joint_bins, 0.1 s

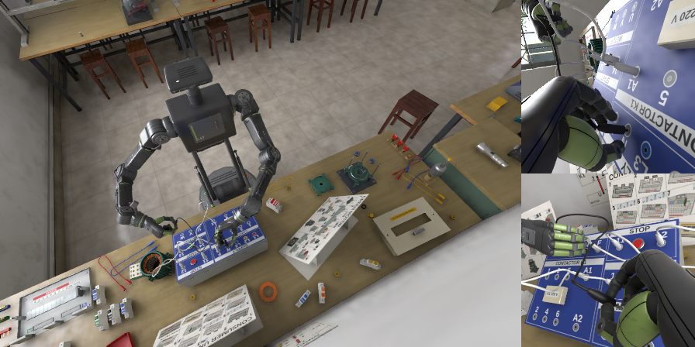R joints -4 53 15 103 108 -61 13, 434 -305 973, -2 86 -50, 100 4 4, 0, tips 17 36 106, 19 56 107, 6 45 63, -10 43 56, -22 42 51. L joints 64 4 -56 61 87 -54 -107, 609 -131 951, 65 -42 -63, 57 82 3, 25, tips 15 -27 124, 21 -67 126, 4 -67 126, -13 -67 122, -27 -69 109. Torso joints 413. Base. Camera 942 -69 2018, -48 18 -86, 43 90 -4

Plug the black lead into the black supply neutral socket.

128 128 128 128 128 128 128 0 129 128 128 128 128 128 128 128 128 128 128 128 128 128 128 127 130 125 134 121 132 130 67 128 128 128 128 128 128 128 128 128 128 128 128 128 128 128 128 128 128 128
